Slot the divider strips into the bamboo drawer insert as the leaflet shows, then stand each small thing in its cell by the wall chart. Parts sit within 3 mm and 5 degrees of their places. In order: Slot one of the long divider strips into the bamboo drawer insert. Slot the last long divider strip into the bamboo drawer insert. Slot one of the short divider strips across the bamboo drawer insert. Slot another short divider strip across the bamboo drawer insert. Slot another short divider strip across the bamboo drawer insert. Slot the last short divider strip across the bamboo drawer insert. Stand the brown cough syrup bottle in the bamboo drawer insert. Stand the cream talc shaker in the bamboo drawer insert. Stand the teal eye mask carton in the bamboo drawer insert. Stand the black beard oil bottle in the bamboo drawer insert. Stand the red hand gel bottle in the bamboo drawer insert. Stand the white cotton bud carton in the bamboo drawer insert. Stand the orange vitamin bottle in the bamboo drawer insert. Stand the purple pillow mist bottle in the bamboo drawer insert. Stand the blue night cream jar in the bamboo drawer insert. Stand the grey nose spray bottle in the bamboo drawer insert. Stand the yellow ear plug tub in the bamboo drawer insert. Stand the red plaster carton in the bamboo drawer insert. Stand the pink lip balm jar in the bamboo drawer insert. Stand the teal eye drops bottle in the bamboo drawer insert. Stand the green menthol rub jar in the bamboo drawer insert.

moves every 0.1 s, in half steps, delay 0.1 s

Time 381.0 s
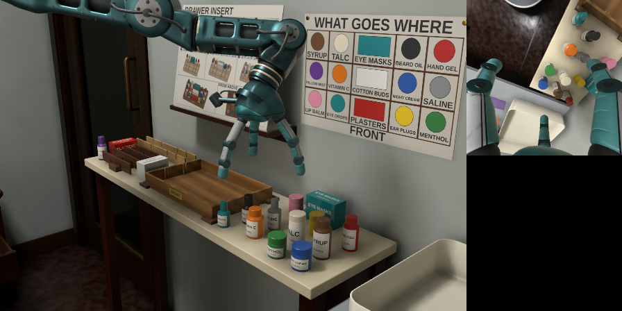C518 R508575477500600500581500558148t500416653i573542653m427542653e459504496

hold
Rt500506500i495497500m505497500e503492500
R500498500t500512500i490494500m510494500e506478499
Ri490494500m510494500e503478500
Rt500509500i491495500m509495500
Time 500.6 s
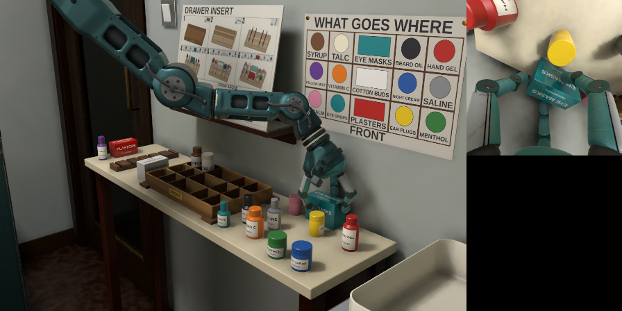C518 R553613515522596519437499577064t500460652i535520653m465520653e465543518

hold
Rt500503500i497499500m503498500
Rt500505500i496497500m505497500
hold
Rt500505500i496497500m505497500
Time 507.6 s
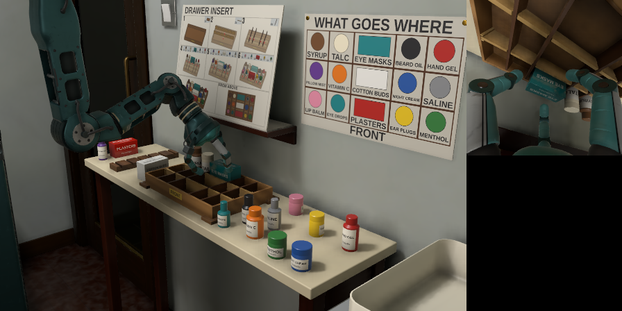C518 R484604566533590529436499577082t500451652i543525652m457525653e405569521

hold
R500500500
hold
hold
R501504498503508504500t500494500i505503500m495503500
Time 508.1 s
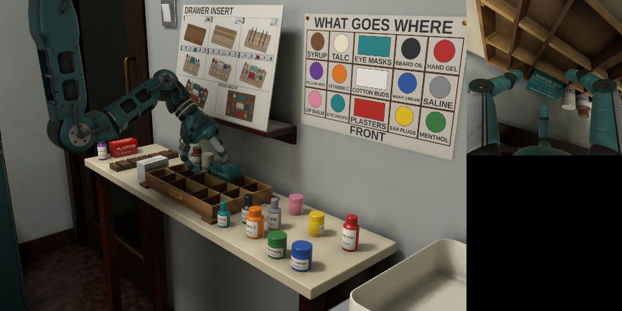C518 R482603564533590529436499577082t500451652i543525652m457525653e404569520

R503508499504516509500t500489500i509505500m490506500
R506510501507522513500t500488500i510506500m490506500
R513512505509526516500
R518514509510530519500
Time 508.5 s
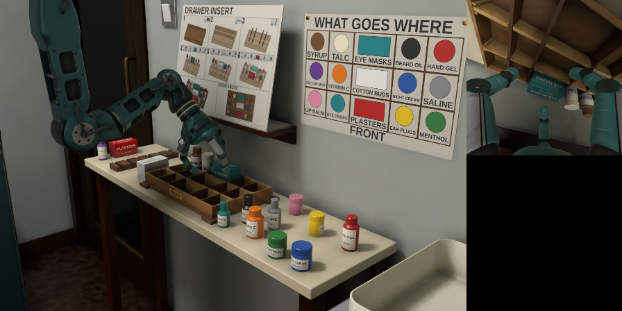C518 R483604564531591529444493582099t500442652i550529652m450529653e406569522

R520514513512532520500
R521512516512530520500
R519510515512528520500
R516514513509524516500
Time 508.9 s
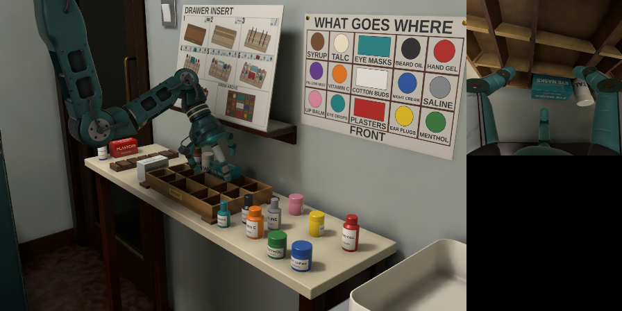C518 R486607567525592530465479591106t500438652i553531652m447531653e415568528

R511520508507518513500
R504526505503510508500
R502528501
R500528500500500500500
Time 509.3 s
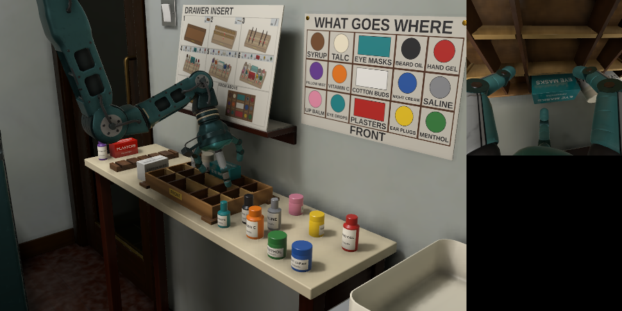C518 R489611569520593532480472594106t500438652i553531652m447531653e420567531

R498524499
R495516497
R494506494
R494500494
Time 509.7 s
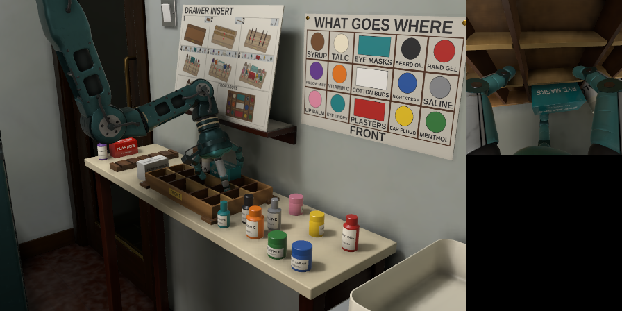C518 R488616569520593532480472594106t500438652i553531652m447531653e419567530

R494500494
hold
hold
R505494503
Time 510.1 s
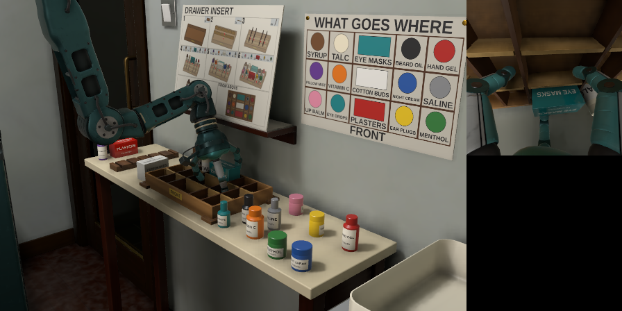C518 R487616568520593532480472594107t500438652i553531652m447531653e418567529

R510486507
R508472506
R503462504500498500500
R496464498498492495500
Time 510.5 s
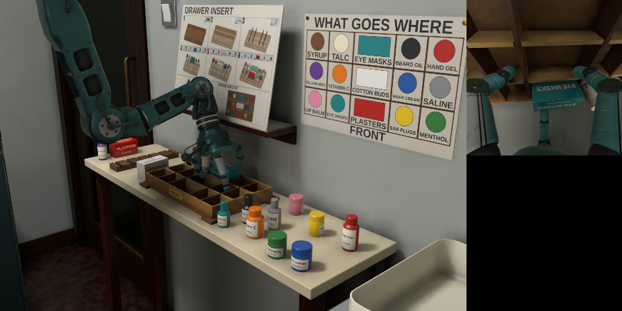C518 R488613569520593532480472594107t500438652i553531652m447531653e420567530

R493474492494486490500
R486484488490478485500
R482488486490474481500
R479488484489470478500
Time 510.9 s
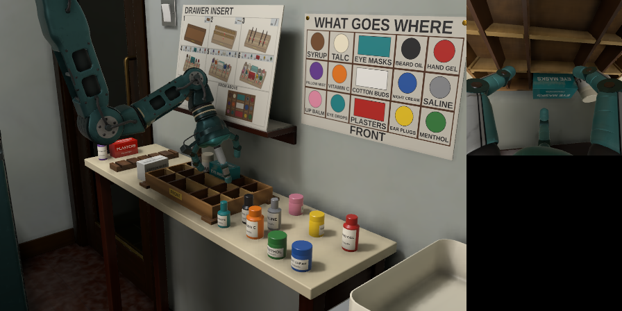C518 R487607567523592531469477592107t500438652i553531652m447531653e417568529

R478488486488470480500
R481486490488470480500
R487486495489470483500
R492488498491476486500
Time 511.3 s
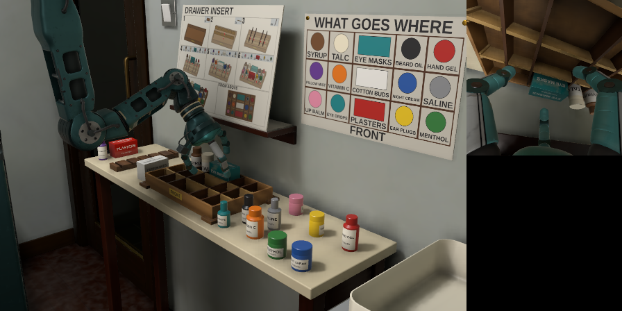C518 R483605564530591529448490585107t500438652i553531652m447531653e408569523

R497492501494482490500
R499498502498490495500
hold
hold
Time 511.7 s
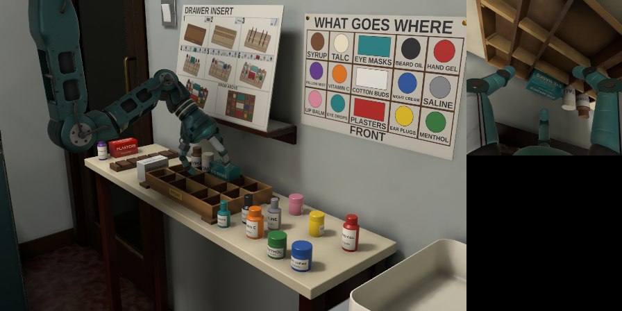C518 R482603564533590529436499577107t500438652i553531652m447531653e404569520

hold
hold
R511496479498496499500t500508500i495497500m505497500
R523494453497490496500t500514500i490494500m509495500
R536492428497482496500t500513500i489494500m510494500
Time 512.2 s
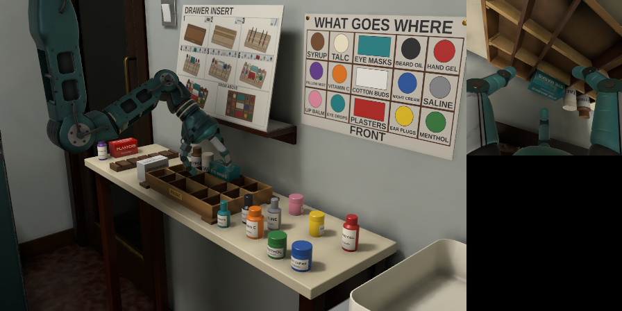C518 R484602562533590529434499576101t500442652i551530652m449530653e404569520

R542492411497478496500t500507500i489494500m510494500
R547490403496476495500t500504500i490494500m510494500
R545490402495476493500t500507500i490494500m510494500
R545488402493476492500t500511500i490494500m510494500
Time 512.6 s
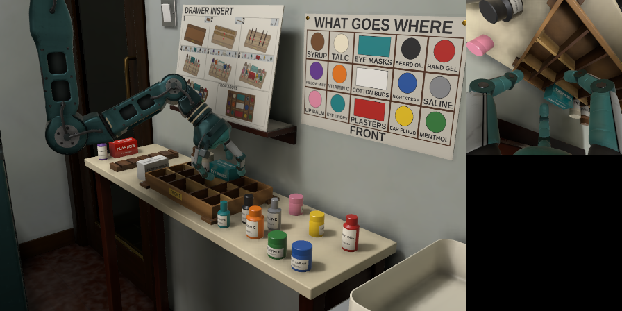C518 R493601544530590532423502564075t500453652i538522652m461523653e401569519

R542486403493476492500t500512500i490494500m511494500
R541486409492476494500t500512500i490494500m511494500
R536490419494480494500t500512500i490494500m510494500
R525504443496486495500t500504499i496498499m505497499
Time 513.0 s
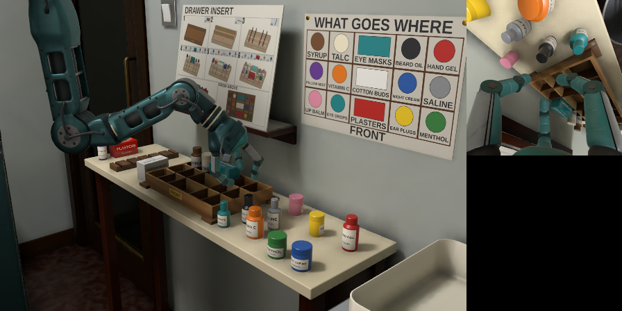C518 R502598524529590534414509550047t500467653i527515652m473516653e406569519

R515514467497492496500t500513495i484491493m516491493
R507514488496496498500t500504500i498499500m502499500
Rt500507498i491495497m509495497
Rt500495502i505503503m495503503
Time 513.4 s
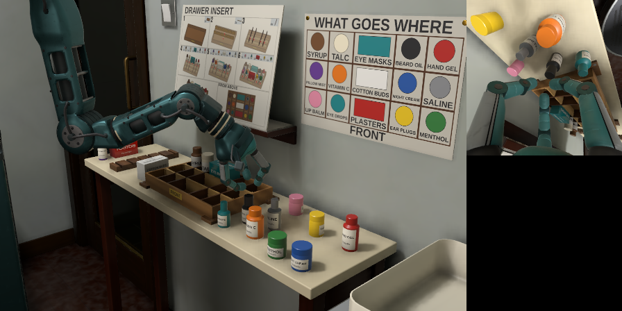C518 R505600518528590534411511544025t500477651i517510650m483510650e410569518

R499500502500500500500t500498502
R500500500
hold
Ri501501501
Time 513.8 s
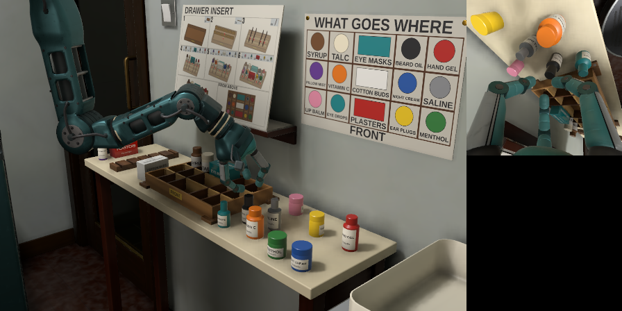C518 R505600518528590534411511544032t500475653i521512652m479512652e410569518

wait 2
R498508499500492500500
R498520499500486500500
R498536499500488500500
R500544500500492500500
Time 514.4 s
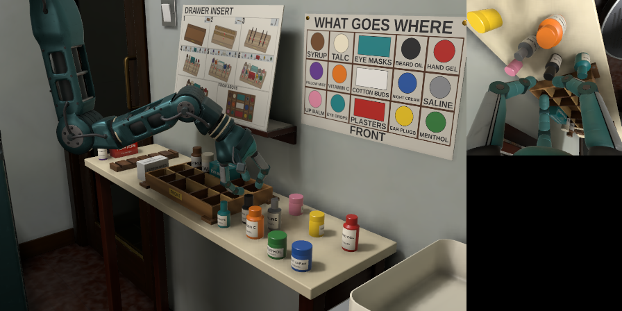C518 R504602518526590535409511540033t500475653i522512653m479512652e410569518

R500544500
R498534499
R498518499
hold
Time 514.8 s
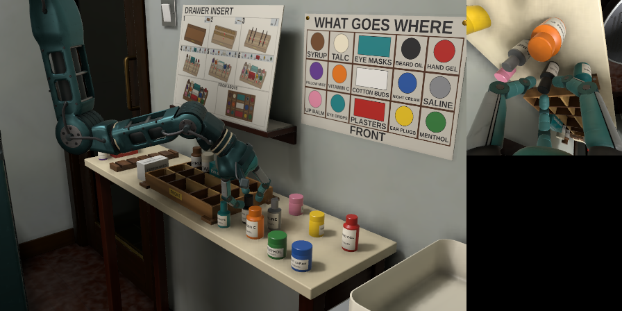C518 R504610518525590536408511536033t500475653i522512653m479512652e409569518

R500500500
Rt500504500i497498500m502499501
Rt500506500i495497500m504498501
Rt500506500m504498500
Rt500506500i495497500m505497500
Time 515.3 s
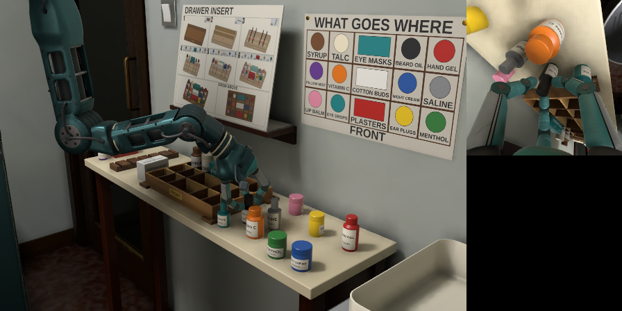C518 R504611518525590536408511537028t500478653i520511653m480512653e409569518

Rt500503498i496498498m504497498
Rt500507497i492496496m509495496
R500498500t500510495i488493494m513492493
R501482503i489494494
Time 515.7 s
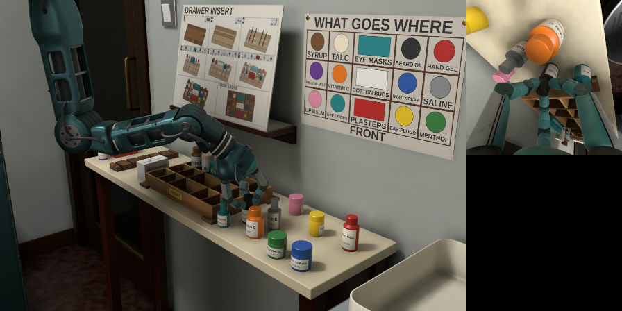C518 R504611518525590536408511537020t500482652i515509652m483510653e409569518

R499462506501500498500
R495450522501504494500
R492450541502508492500
R489458564505512491500m512493494
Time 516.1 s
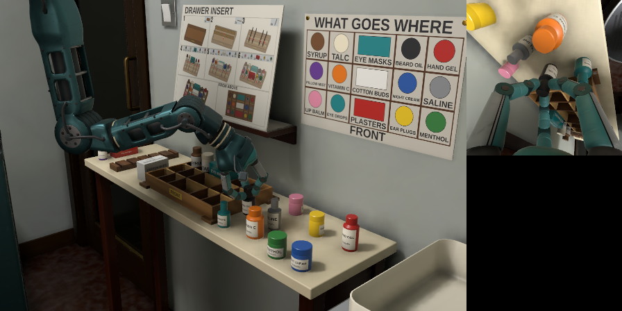C518 R504605520527589536408513538018t500483652i514508651m484509652e408569518

R487466581506514492500
R484482595509516496500
R485494601510518498500
R486502599507520499500
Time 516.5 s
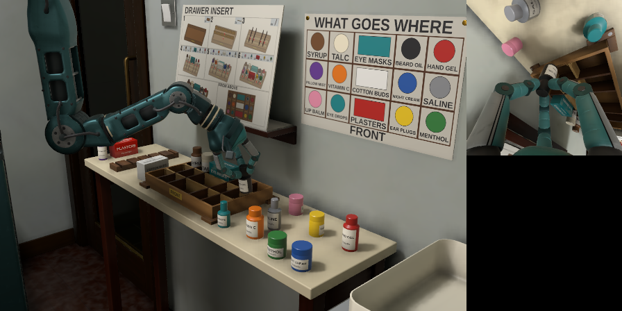C518 R501598536535586536413516547018t500483652i515508651m484509652e402569519

R485502592505518498500
R488502575505514498500
R490502553504510500500
R495502527503506499500
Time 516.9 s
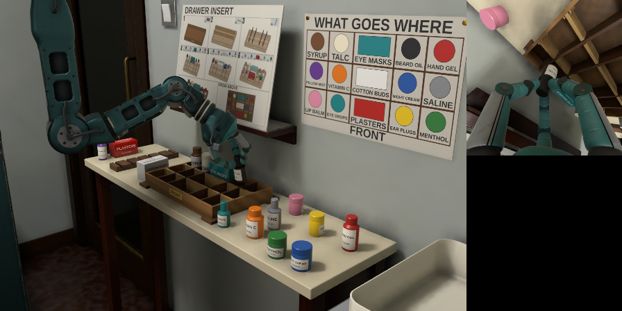C518 R498598554541584535420515558018t500483652i515508651m484509652e402569519

hold
R500500500502500501500m512492494
Rm512492494
Rt500510496m512492494
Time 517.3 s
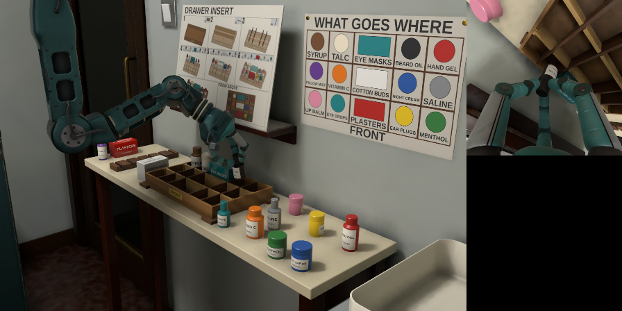C518 R497598558542584535422514561018t500483652i515508651m484509652e403569519

Rm512492494
Rt500510495i491494495m512492493
Ri491494495m512492493
R502502501i491494495m512491493
R504510505495500502500i490493495m511492494
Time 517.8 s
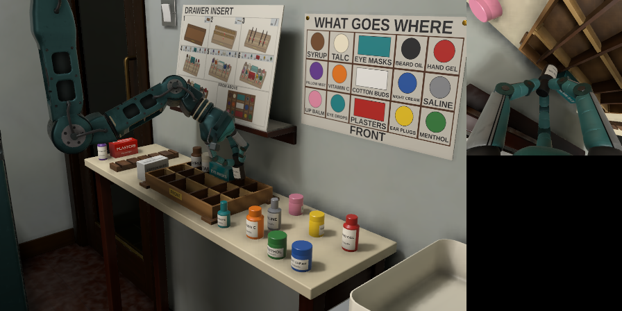C518 R497598558542584535422514561018t500483652i515508652m484509652e403569519

R510522507489500503500i490493495m511492494
R512540511490500506500i491493495m511491494
R514550512491500509500i490493495m511491494
R510544507494500508500i490493495m511491494
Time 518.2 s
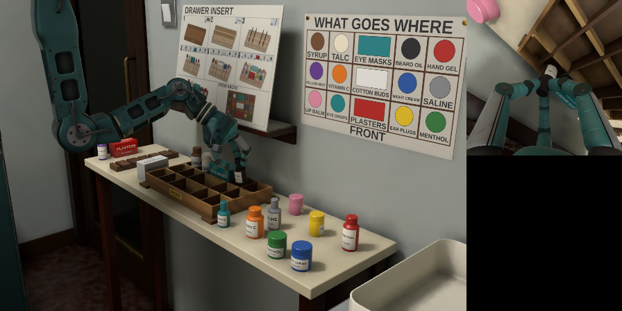C518 R499603559540587530421515560018t500483652i515508652m484509652e406569521

R504530505495500504500i490493495m511491494
R502514501i491493495m511491494
Ri491493495m511491494
Ri491493495m511491494
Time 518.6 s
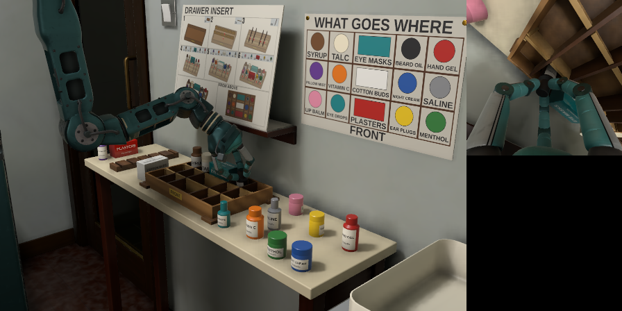C518 R500610561536589527421514559018t500483652i515508652m484509652e409569523

Ri491493495m511491494
R500502500t500507497i493495496m509493495
Rt500502499i498498499m503498499
Rt500499500i501500500m499500500
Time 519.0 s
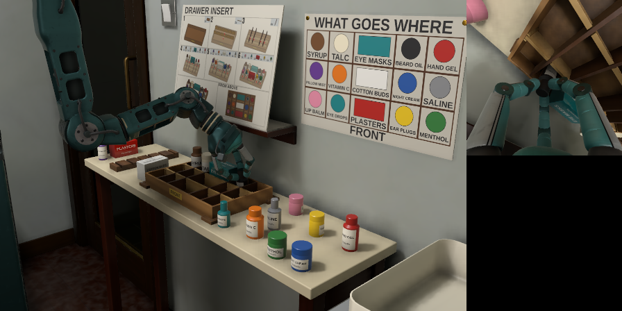C518 R500610560536589527421514559018t500483652i515508652m484509652e409569523

Rt500499500i501501500
Rt500498500i502501500m499501500
Rt500498500i502501500m498501500
Rt500494500i506503500m495503500
Rt500494500i506503500m495503500
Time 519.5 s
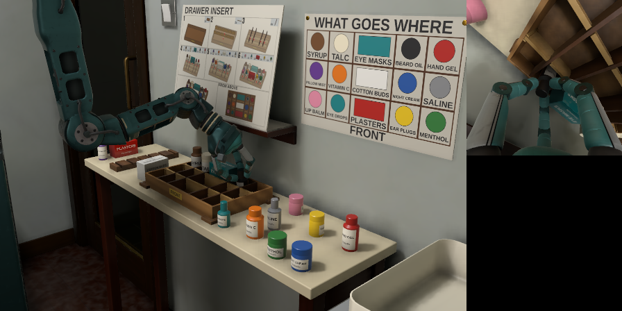C518 R500610560536589527421514559024t500479652i517510652m482511652e409569522

hold
hold
R500496500
R494484494
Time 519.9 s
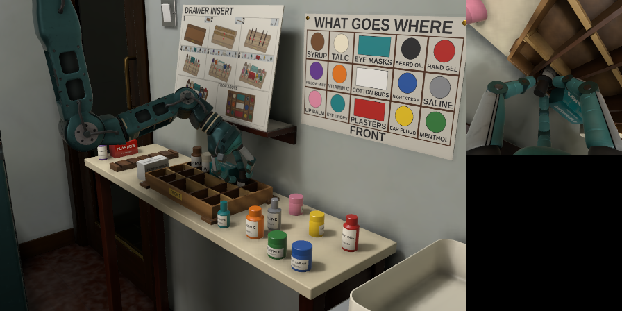C518 R500610560536589527421514559035t500474652i522513652m477513652e409569522

R489470492
R485464490
R487466491
R492480494
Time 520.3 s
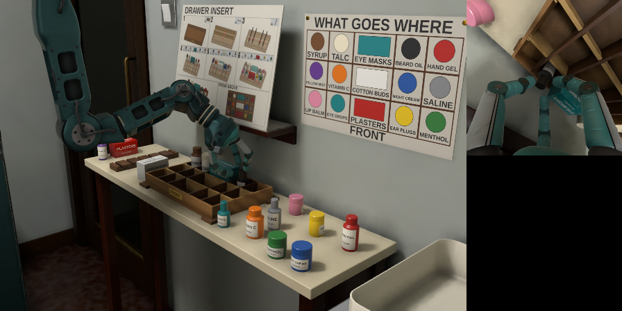C518 R498604559536589527421514559036t500474652i522513652m477513652e407569522

hold
hold
R500500500
hold
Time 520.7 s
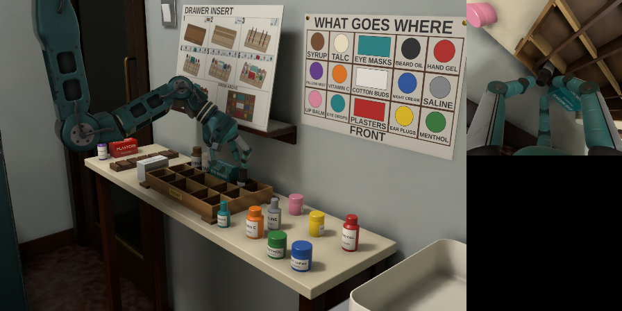C518 R497602558536589527421514559036t500474652i522513652m477513652e407569521

hold
hold
R497502494503508506500t500495500i505503500m496502500
R493506487506514514500
R491510484508520520500
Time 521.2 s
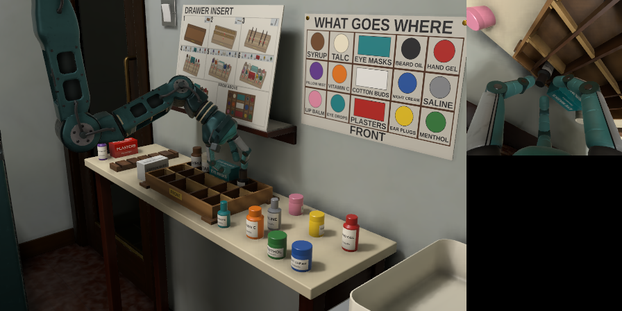C518 R497603557535590527423511562040t500472652i524514652m476514652e407569521

R490512481508526523500
R492510480508530523500
R496506482508532523500
R499504484506534519500
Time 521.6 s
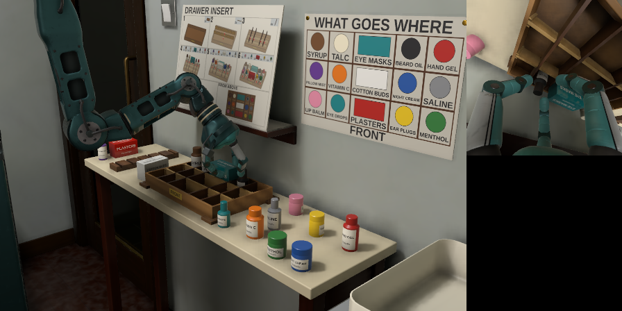C518 R495605553526593527435496576045t500469652i527516652m473515653e411569523

R502502488504534518500
R506500492503536515500
R512498495503536511500
R514502499501536507500
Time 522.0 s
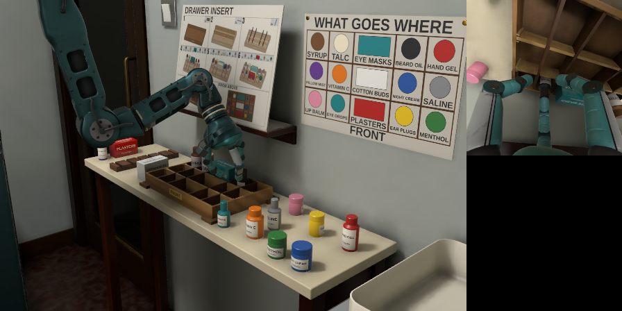C518 R495605551521594525454487588046t500469652i527516652m473515653e417568526

R516502499500534504500
R514504503501528503500
R510506503501520503500
hold
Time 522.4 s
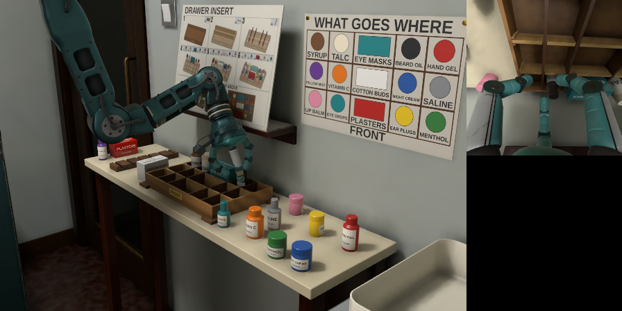C518 R499606551524595521479484596046t500469652i527516652m473515653e423566529

hold
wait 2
R502500501
hold
hold
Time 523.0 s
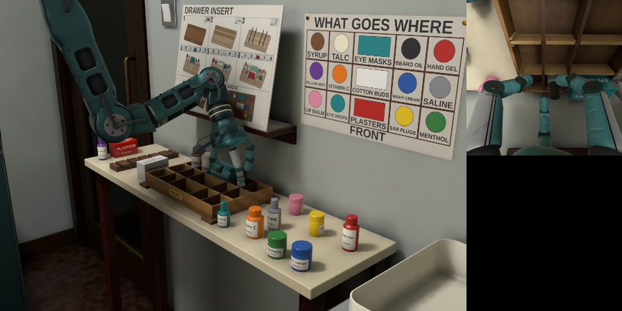C518 R499606551523595520481484597046t500469652i527516652m473515653e424566529

hold
R502518501
R505534503
R503536506
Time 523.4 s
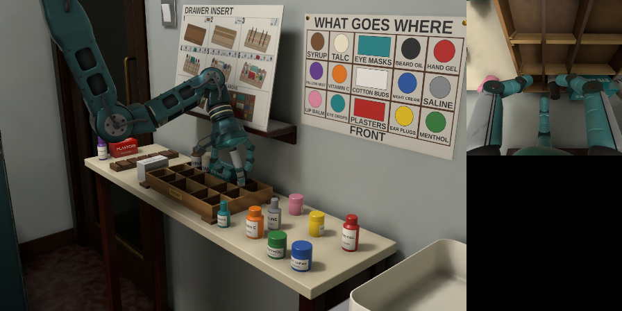C518 R499607551524595520481484597046t500469652i527516652m473515653e424566529

R503526508
R498516508
R495506509
R494500506
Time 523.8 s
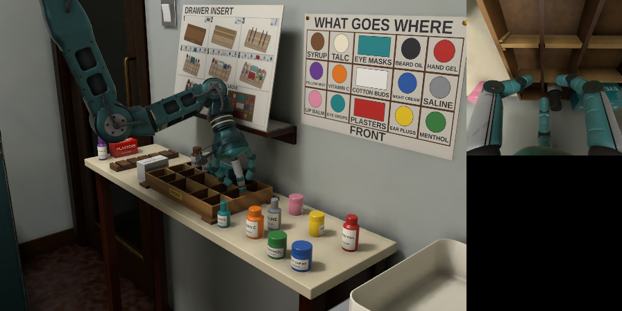C518 R500613553523595520481484597046t500469652i527516652m473515653e424566530

R497496501
R501488494
R503478490
R503468490
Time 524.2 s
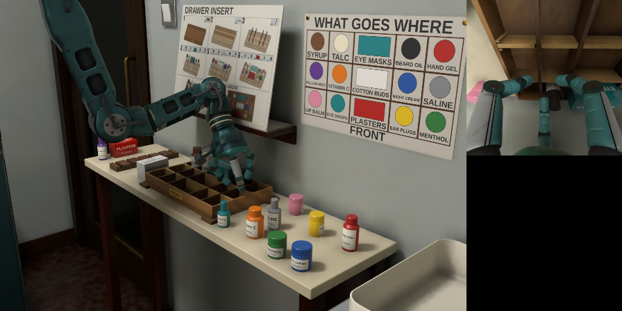C518 R499613553523595520481485597046t500469652i527516652m473515653e424566530

R500464491
R500476496
hold
R500500500
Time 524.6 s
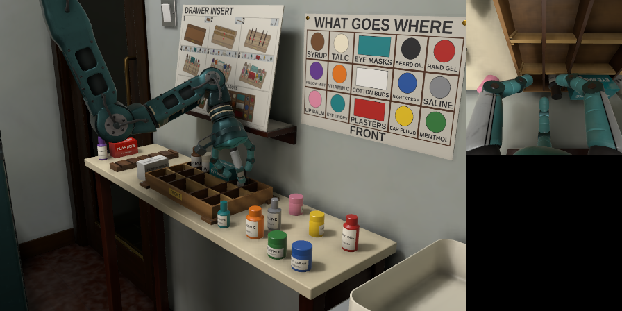C518 R499606551524595520481484597046t500469652i527516652m473515653e425566530

hold
hold
R506494476500498496500t500503500i497498500m503498500
R513486450497492492500t500506498i493496498m508496497
R524484424496488486500t500501500i499500500m502499500
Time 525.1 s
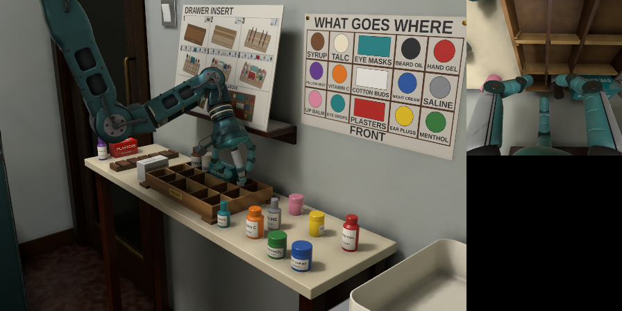C518 R500606548525595520480485597043t500470652i526515652m474515653e424566529

R536484410495484484500t500502500i497498500m504498499
R553482408493480483500t500508498i490494496m510494496
R566480413492480485500t500501500i499499500m502499500
R576482420490480485500t500498501i502501501m496502501
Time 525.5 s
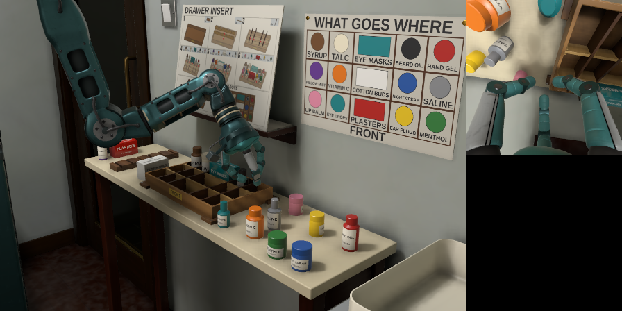C518 R509602530532592520466491594027t500476651i519511650m482510650e422567524

R580484425490478485500m493504503
R582488426490478485500
R580490422488478485500m498501501
R577494418488476485500
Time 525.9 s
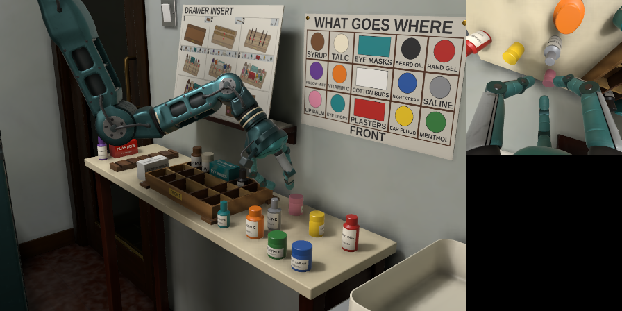C518 R526599515538590520452501587037t500472652i523513652m477513652e431565520

R575496418488476485500
R575494418486478484500
R574490419486478484500
R572488423488478485500
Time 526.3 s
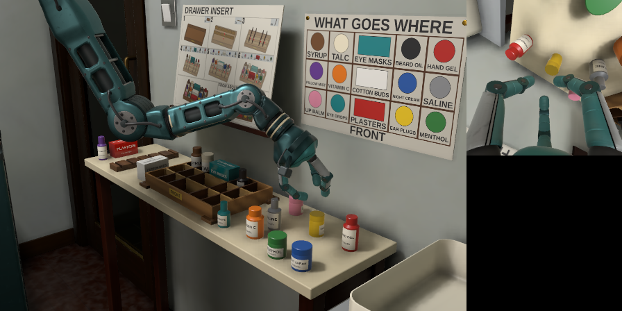C518 R542598498544588518438515577038t500472652i523513652m477514652e440561513

R568490432490482485500
R551502450492488489500
R532512469495492493500
R515510488497496496500
